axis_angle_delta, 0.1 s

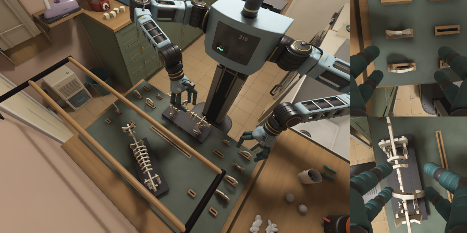R 442 -5 1085, 9 49 -87, 98 -18 0, 37, tips 19 -27 131, 19 26 131, -19 29 131, -19 -28 131. L 406 318 992, 41 -4 -91, -8 -100 1, 71, tips 19 44 131, 19 -43 131, -19 -43 131, -19 44 130. Base. Camera 778 194 1661, -39 -30 -87, -63 78 1

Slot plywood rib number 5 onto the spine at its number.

right position: -1.1 2.4 -1.5; rotation: 0.02 0.06 1.00 8.5; gripper: 3.7; thumb: 0.0 0.0 0.1; index: 0.0 0.0 0.0; middle: 0.0 -1.2 -0.3; ring: 0.0 1.2 -0.3
left position: -0.2 1.5 -2.3; rotation: 0.13 0.06 0.99 4.5; gripper: 7.1; thumb: 0.0 0.0 0.0; index: 0.0 0.0 0.0; middle: 0.0 0.0 0.0; ring: 0.0 0.0 0.0
base: 0.0 0.0 0.0
